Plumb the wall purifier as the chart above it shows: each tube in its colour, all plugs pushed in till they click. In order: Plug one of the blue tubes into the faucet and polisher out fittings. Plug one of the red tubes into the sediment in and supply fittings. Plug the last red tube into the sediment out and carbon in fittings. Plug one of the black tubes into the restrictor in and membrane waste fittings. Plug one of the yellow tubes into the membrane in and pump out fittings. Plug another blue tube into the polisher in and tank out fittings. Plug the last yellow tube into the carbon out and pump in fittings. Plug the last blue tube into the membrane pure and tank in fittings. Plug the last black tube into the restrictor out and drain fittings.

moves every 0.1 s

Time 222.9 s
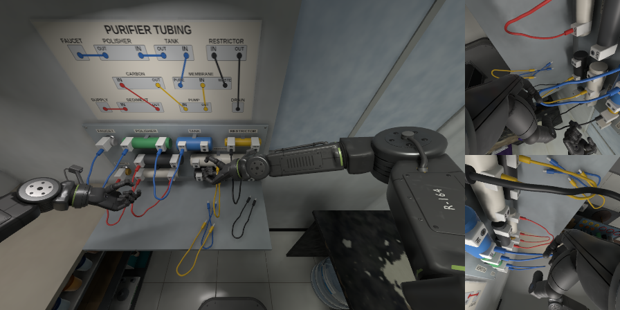C543 R479597339411479540469593479014t514520591i514559592m506536563r492534555l482533550e589554302 L427604321592492538491400500014t514480590i514441591m505464562r492466555l482467550e374568230 E500544

R570481483e568519453
R571486487501499501500e561521449
R572492493501500498500e556517446
R573497497501501496500e547512447
R574502502501502494500
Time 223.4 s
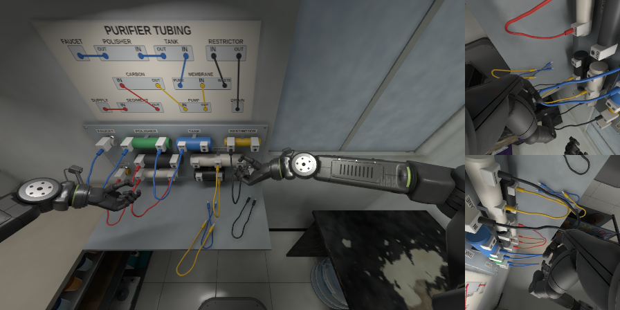C543 R507592335411479539469593479014t514521591i514559592m506536563r492534555l482533550e613560283 L427604321592492539491400500014t514480590i514441591m505464562r492466555l482467550e373568230 E500544

R572505505501502492500
R564508508501503492500
R552508508501503492500
R533506506
R517503503
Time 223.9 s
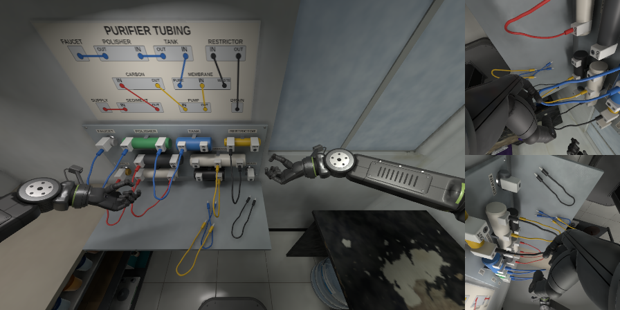C543 R531595339410487543478596481014t514521591i514559592m506536563r492534555l482533550e622560268 L427604321592492539491400500014t514480590i514441591m505464562r492466555l482467550e373568230 E500544

hold
hold
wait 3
R500500499
R499500499
hold
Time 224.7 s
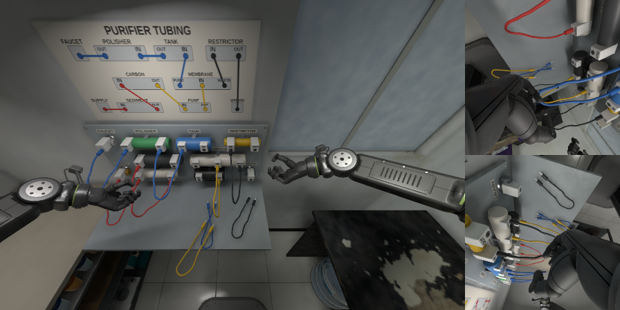C543 R532595339410488543479596482014t514521591i514559592m506536563r492534555l482533550e623560268 L427604321592492539491400500014t514480590i514441591m505464562r492466555l482467550e373568230 E500544

hold
hold
hold
B499504500
B495515500
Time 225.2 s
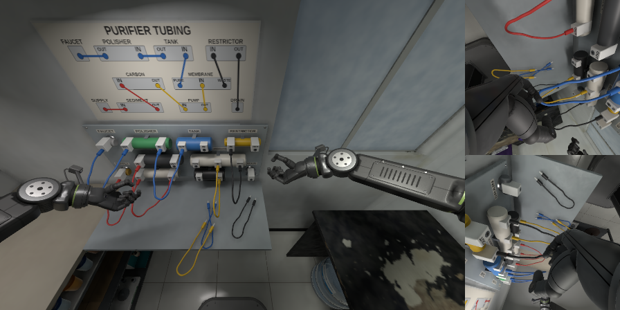C543 R532595339410488543478596481014t514521591i514559592m506536563r492534555l482533550e622560268 L426604321592492539491400500014t514480590i514441591m505464562r492466555l482467550e373568230 E500544

B491529500
B487541499
B485548499
B484548500
B486541500
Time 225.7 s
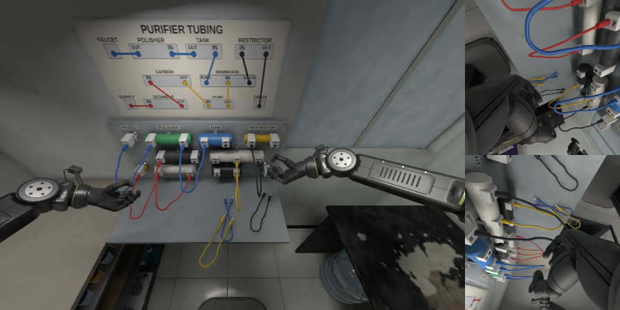C543 R532595339410489543479596482014t514521591i514559592m506536563r492534555l482533550e627560269 L427604321592491539491400500014t514480590i514441591m505464562r492466555l482467550e378569231 E500544

B491529500
B496514500
hold
hold
hold
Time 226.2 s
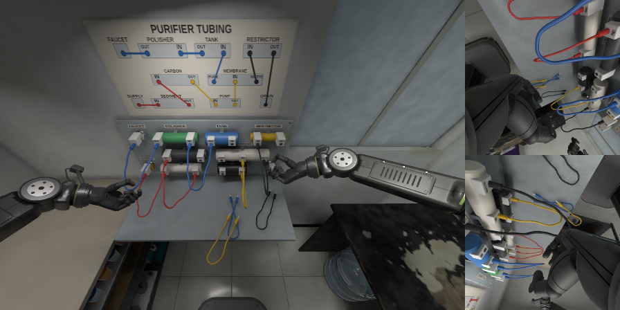C543 R532596339411488543478596481014t514521591i514559592m506536563r492534555l482533550e622560267 L427604321592492538492400500014t514480590i514441591m505464562r492466555l482467550e372568230 E500544

hold
hold
hold
hold
hold
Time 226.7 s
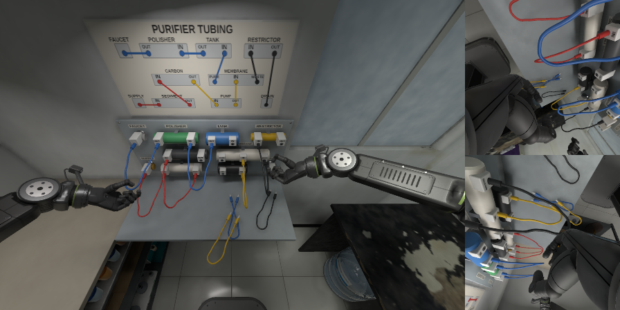C543 R532595339410488543479596482014t514521591i514559592m506536563r492534555l482533550e623560268 L427604321592492539491400500014t514480590i514441591m505464562r492466555l482467550e374568230 E500544

hold
hold
hold
L510510492507503503500
L522522487513507506500
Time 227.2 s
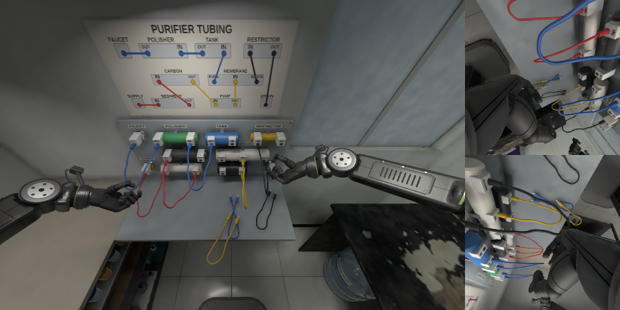C543 R532595339410488543479596482014t514521591i514559592m506536563r492534555l482533550e623560268 L428606320593492537493400497014t514480590i514441591m505464562r492466555l482467550e374569230 E500544

L535534485520510510500
L543541486523511514500
L546545489523511518500
L547547492523510521500
L547547496522509523500e509533516
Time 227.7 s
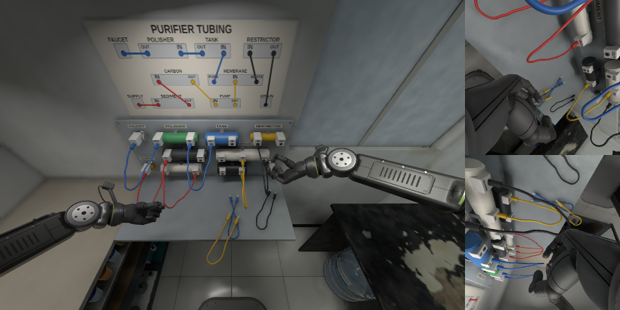C543 R532595339410488543479596481014t514521591i514559592m506536563r492534555l482533550e623560268 L445624316598504522512406467014t514480590i514441591m505464562r492466555l482467550e374572234 E500544

L548546499521508525500e518551513
L550545503520507526500e527566509
L551544505519506528500
L550544508519504529500
L550544508519502530500
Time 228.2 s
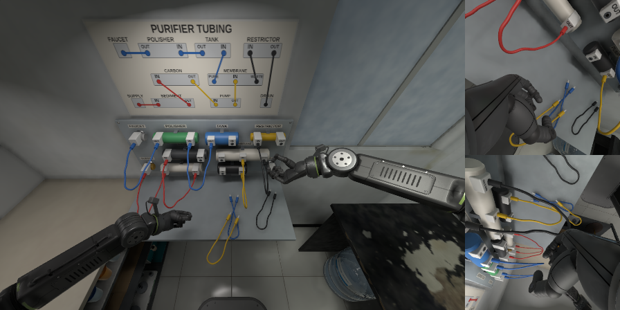C543 R532595339410488543479596481014t514521591i514559592m506536563r492534555l482533550e623560268 L466644317592535517538428441014t514480590i514441591m505464562r492466555l482467550e385597237 E500544

L550545508518500531500
L550545506518499532500
L550546505517499533500
L550546504516499533500e578544497
L551546502516499534500e579535499
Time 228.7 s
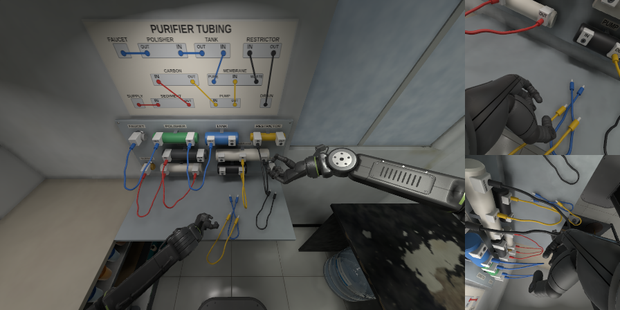C543 R532595339410488543478596482014t514521591i514559592m506536563r492534555l482533550e622560268 L485664320570565529561467428014t514480590i514441591m505464562r492466555l482467550e413623236 E500544

L550545500515498533500e577527501
L544539499513498529500
L536532498511499524500
L523520498507499516500
hold
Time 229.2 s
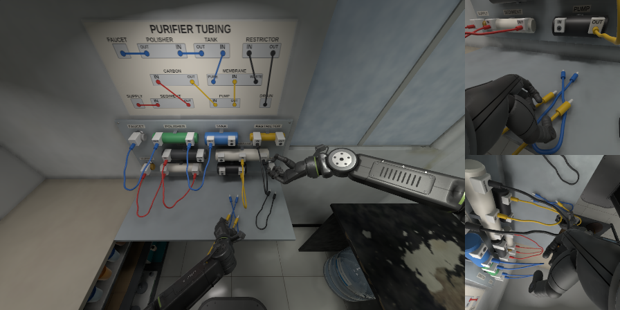C543 R532595339410488543478596481014t514521591i514559592m506536563r492534555l482533550e622560268 L500678320544580542568501426014t514480590i514441591m505464562r492466555l482467550e439630236 E500544

hold
hold
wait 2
L499500499
hold
L497501500
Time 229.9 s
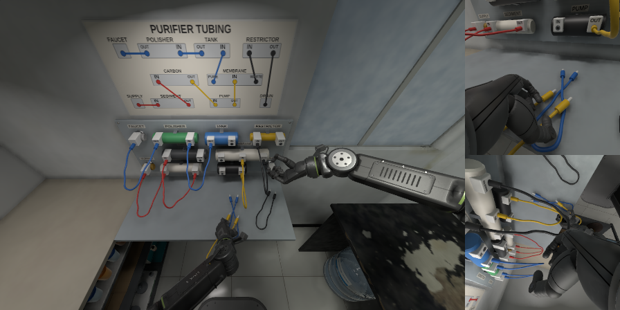C543 R532595339410488543478596482014t514521591i514559592m506536563r492534555l482533550e622560268 L500679320543580542568503427014t514480590i514441591m505464562r492466555l482467550e441631236 E500544

hold
hold
L498500499
hold
hold
L505503503499499500500
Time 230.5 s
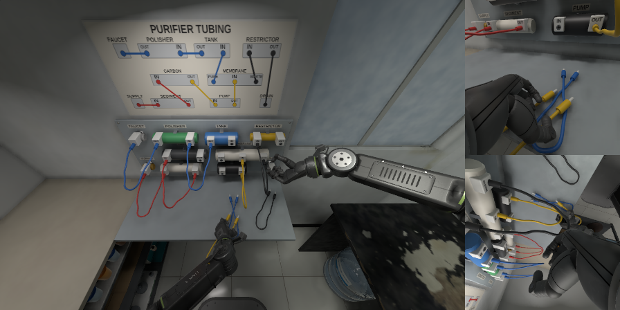C543 R532595339410488543478596482014t514521591i514559592m506536563r492534555l482533550e622560268 L500679320543580542568503427014t514480590i514441591m505464562r492466555l482467550e441631236 E500544

L511506508497498501500
L513510509
L510511508498498501500
L506512504
L503511502
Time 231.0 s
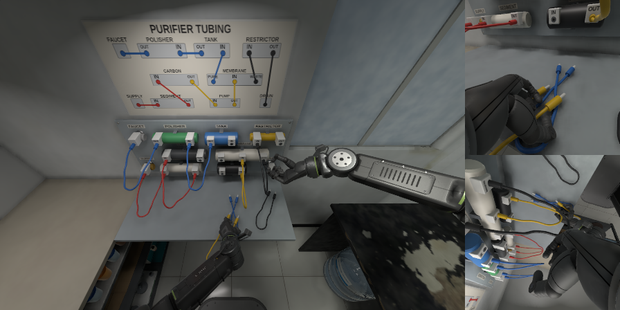C543 R532595339410488543478596481014t514521591i514559592m506536563r492534555l482533550e622560268 L504683323540582541570501428014t514480590i514441591m505464562r492466555l482467550e447631240 E500544

L501507501
hold
hold
hold
L499500498t500498500i500503500
L498500498t500496500i500505500
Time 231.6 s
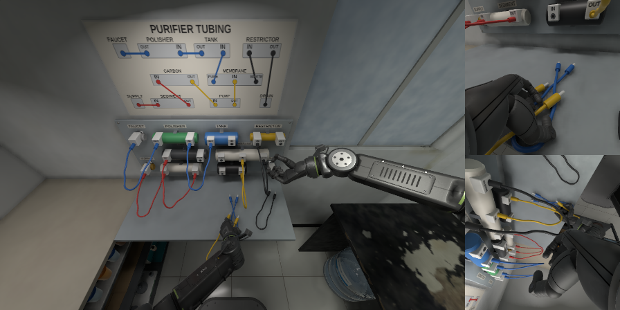C543 R532595339410488543478596482014t514521591i514559592m506536563r492534555l482533550e622560268 L504685324540582541570501428014t514479590i514442591m505464562r492466555l482467550e448631241 E500544

hold
Lt501497500i501505500
L499499499t501498500i501505500
Lt500498500i500505500
Lt500498500i500505500
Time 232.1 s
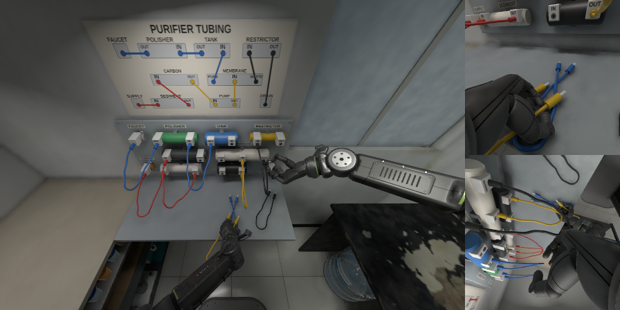C543 R532595339410488543478596482014t514521591i514559592m506536563r492534555l482533550e622560268 L504685324540582541570501428005t515474590i515450592m505464562r492466555l482467550e448631240 E500544

Lt500497500i501505500
Lt500497500i501505500
R498500496499500501500 L499497499t500497500i501505500
R494506483494498505500 L499485500499501499500t500496500i500505499
R490513467487497511500 L498471500498501497500t500495500i500505498e488499500
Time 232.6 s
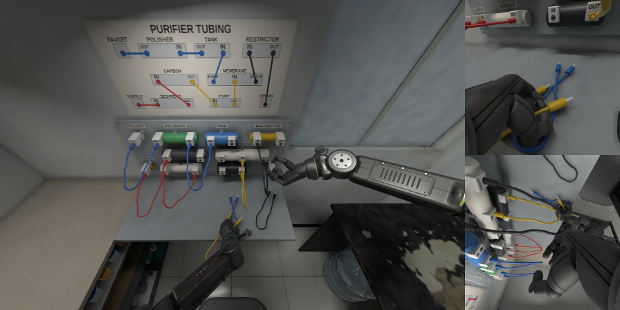C543 R531596336410487542476594478014t514521591i514559592m506536563r492534555l482533550e622560267 L504683324541582540570500428000t514472591i516455593m505464562r492466555l482467550e447631240 E500544

R485523453480497516500 L495454500495504488500t500495500i500505498e475498499
R482532446475498519500 L493442500492506479500t501494497i501507496e464497500
R479541446473499520500e500535485 L491434500489507473500t503482488i504517486m500500498r500500498l500500499e460495504
R477548449473502519500e496545484 L492430501486507470500t505473479i507525475m500500497l500500498e463493511
R476553456473505517500e492552482 L494428502484506470500t506471476i508526472r500500497l501500498e471492518
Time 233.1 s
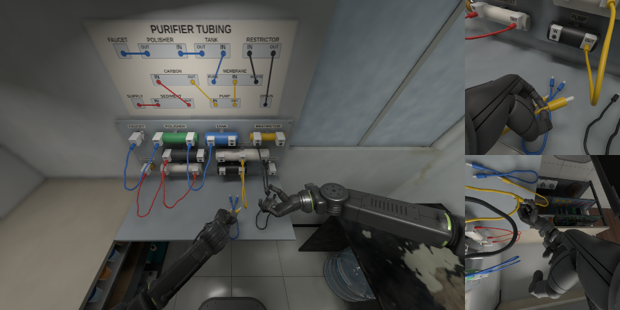C543 R524611317415479548453572448014t514521591i514559592m506536563r492534555l482533550e623572262 L502659324567570526560470426000t514469590i516456592m505464560r492466553l482467548e435629241 E500544

R476558462474509514500e487556479 L497428504482504472500m500500497l501500498e481493524
R475562469475512511500e482559476 L498429506479501475500r500500498l501500498e487491536
R474564474476515508500e477561472 L500428509478499478500i507527474m500500497r500500498l500500498e477479557
R473566480476518505500e472560469 L500429514476497482500t505474478r500500498l500500498e456455584
R472566485477521502500e467558468 L498431518474495486500m500500497r500500498l500500498e447433597
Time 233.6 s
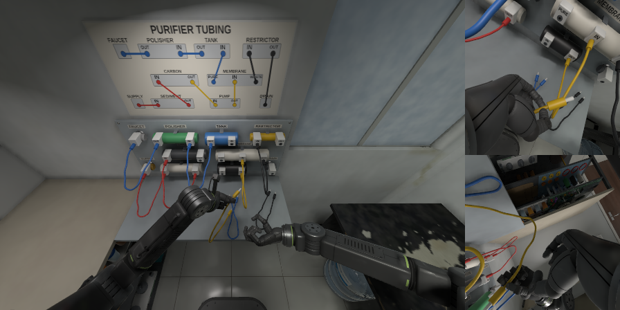C543 R514637307429488569434544439014t514521591i514559592m506536563r492534555l482533550e615596252 L503629327587549509544433440000t514468590i516454592m505464556r492466550l482467545e425623259 E500544

R470566490478523499500e462554470 L493433523473493490500r500500498e452417594
R470563494479525497500e459549474 L491436527473492493500m500500498r500499498l500499499e465413580
R472555497481524496500e461539483 L491442527476492496500m500499498l500499499e479420561
R477545499484521495500e467529493 L492452524480493498500e489434544
R484529499489513496500e478517500 L494468516487495499500m500499499r500499499l500499499e495456527
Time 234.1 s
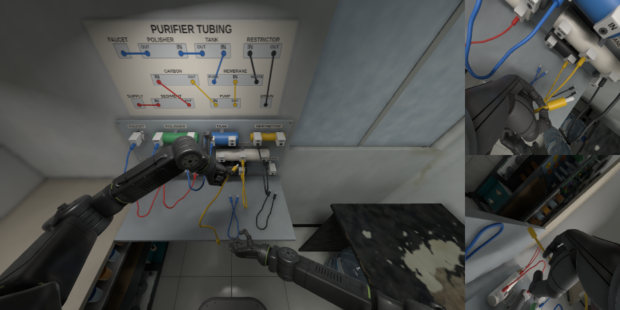C543 R504661306454511588418532453014t514521591i514559592m506536563r492534555l482533550e600615242 L501606337590544502543414470000t514468590i516454592m506463553r492465548l482466544e412592289 E500544

L497483509
hold
Lr499499499
L500499499
hold
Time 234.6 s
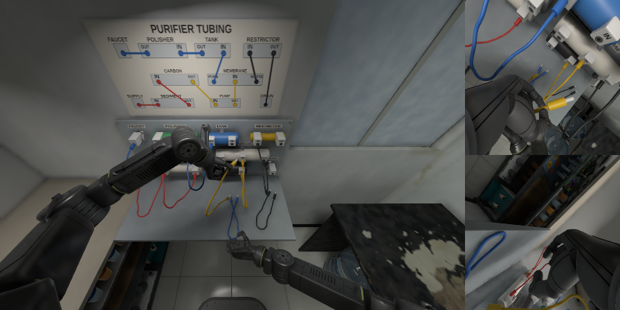C543 R502663306457515589417531455014t514521591i514559592m506536563r492534555l482533550e598617243 L501603338590544502543413474000t514468590i516454592m506462553r491464547l482465543e411586292 E500544

hold
hold
hold
hold
hold
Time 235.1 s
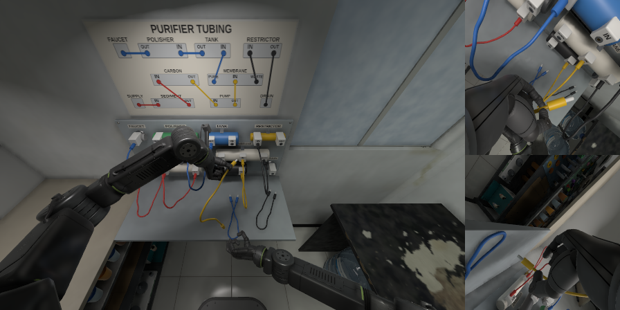C543 R502663306457515589417531455014t514521591i514559592m506536563r492534555l482533550e598617243 L501603338590544502543413474000t514468590i516454592m506462553r491464547l482465543e411586292 E500544

hold
hold
hold
hold
hold
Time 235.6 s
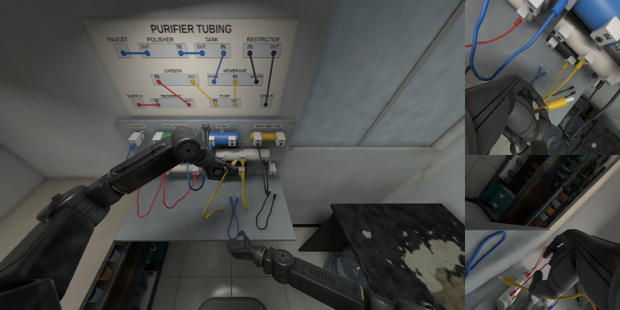C543 R502663306457515589417531455014t514521591i514559592m506536563r492534555l482533550e598617243 L501603338590544502543413474000t514468590i516454592m506462553r491464547l482465543e411586292 E500544

hold
hold
hold
hold
hold
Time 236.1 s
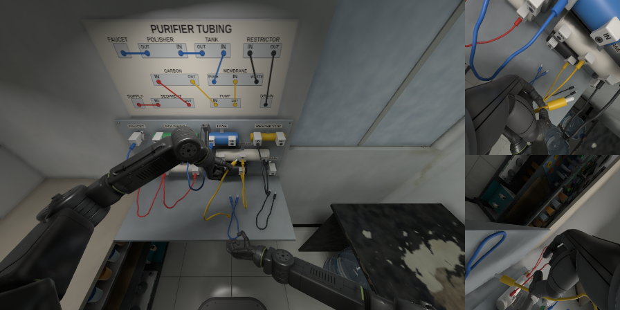C543 R502663306457515589417531455014t514521591i514559592m506536563r492534555l482533550e598617243 L501603338590544502543413474000t514468590i516454592m506462553r491464547l482465543e411586292 E500544

hold
hold
hold
hold
hold
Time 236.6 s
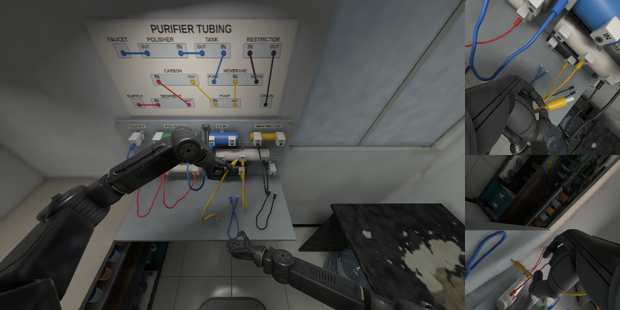C543 R502663306457515589417531455014t514521591i514559592m506536563r492534555l482533550e598617243 L501603338590544502543413474000t514468590i516454592m506462553r491464547l482465543e411586292 E500544

hold
hold
hold
hold
hold
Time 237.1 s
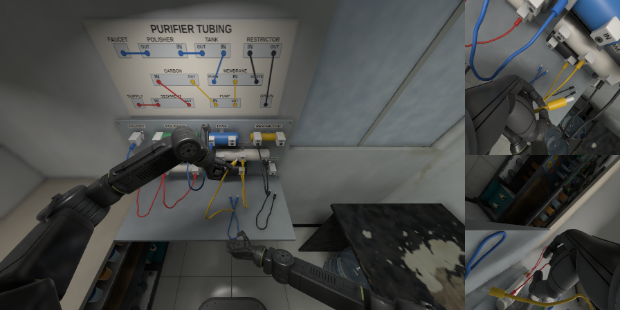C543 R502663306457515589417531455014t514521591i514559592m506536563r492534555l482533550e598617243 L501603338590544502543413474000t514468590i516454592m505462553r491464547l482465543e411586292 E500544

hold
hold
hold
hold
hold
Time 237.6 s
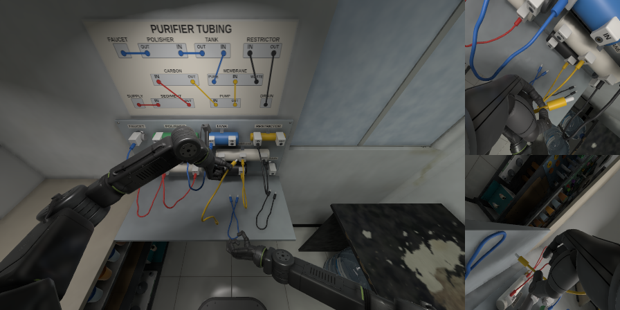C543 R502663306457515589417531455014t514521591i514559592m506536563r492534555l482533550e598617243 L501603338590544502543413474000t514468590i516454592m506462553r491464547l482465543e411586292 E500544

hold
hold
hold
hold
hold
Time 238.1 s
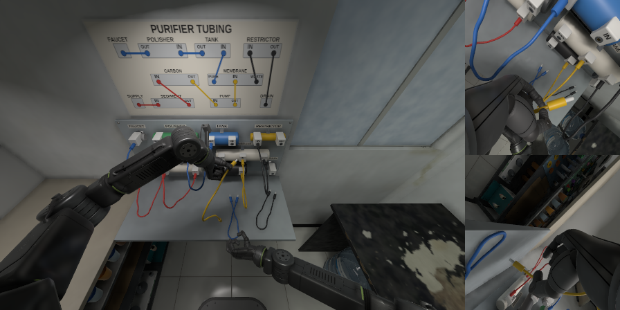C543 R502663306457515589417531455014t514521591i514559592m506536563r492534555l482533550e598617243 L501603338590544502543413474000t514468590i516454592m505462553r491464547l482465543e411586292 E500544

hold
hold
hold
hold
hold
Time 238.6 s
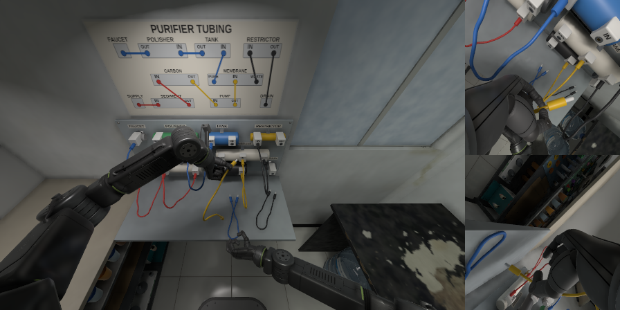C543 R502663306457515589417531455014t514521591i514559592m506536563r492534555l482533550e598617243 L501603338590544502543413474000t514468590i516454592m505462553r491464547l482465543e411586292 E500544

hold
hold
hold
hold
hold
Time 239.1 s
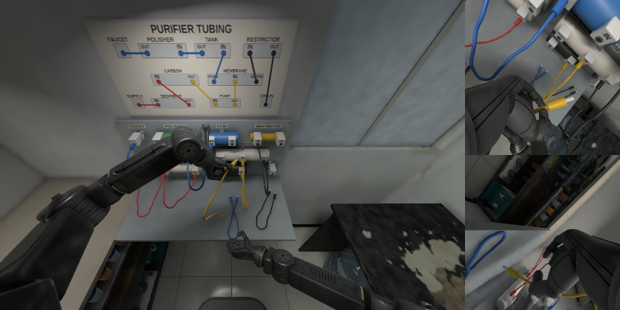C543 R502663306457515589417531455014t514521591i514559592m506536563r492534555l482533550e598617243 L501603338590544502543413474000t514468590i516454592m506462553r491464547l482465543e411586292 E500544

hold
hold
hold
hold
hold
hold
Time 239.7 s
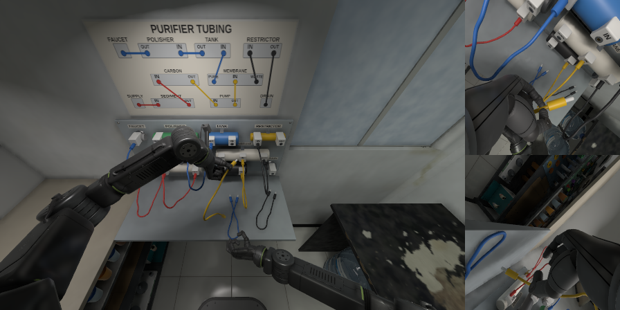C543 R502663306457515589417531455014t514521591i514559592m506536563r492534555l482533550e598617243 L501603338590544502543413474000t514468590i516454592m506462553r491464547l482465543e411586292 E500544

hold
R494498509499501500500
R487497519
R479495530498502501500
R476494535498502501500
R477493533498502502500
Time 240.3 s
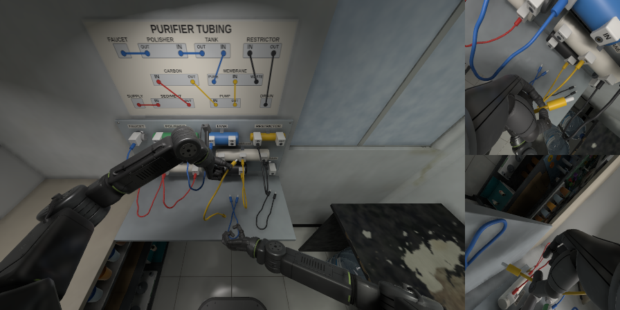C543 R497662314459516590415530456014t514521591i514559592m506536563r492534555l482533550e594617252 L501603338590544502543413474000t514468590i516454592m506462553r491464547l482465543e411586292 E500544

R481495527498501501500
R488497517
hold
hold
hold
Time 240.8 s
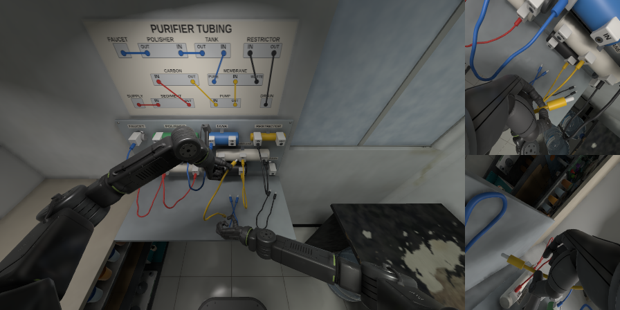C543 R492661321459517590415528456014t514521591i514559592m506536563r492534555l482533550e590617259 L501603338590544502543413474000t514468590i516454592m506462553r491464547l482465543e411586292 E500544

hold
R499504506499501499500
R498508513499502498500
R497509517499502497500
R496507516499502498500
